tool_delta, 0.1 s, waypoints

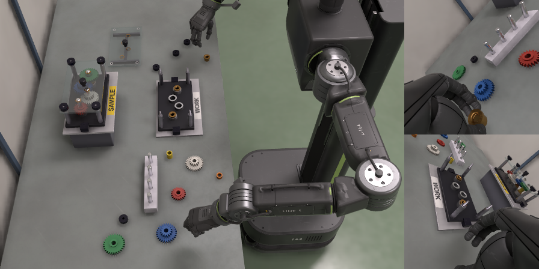R 6 1054 1195, 0 100 0, -68 0 -73, 35, tips 12 16 105, 20 63 105, 5 63 105, -8 34 56, -18 33 50. L 0 1088 510, 0 100 0, 100 0 -8, 17, tips 12 -25 104, 21 -54 105, 5 -55 105, -8 -33 51, -18 -33 46. Base. Camera 1173, 0 80 60, 100 0 0

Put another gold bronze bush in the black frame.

R493472549500500469501t500500500m500500500r500500500l500500500 L607474463500500505485t502488496i499506498m500506498r500499498l500499497 B500500500
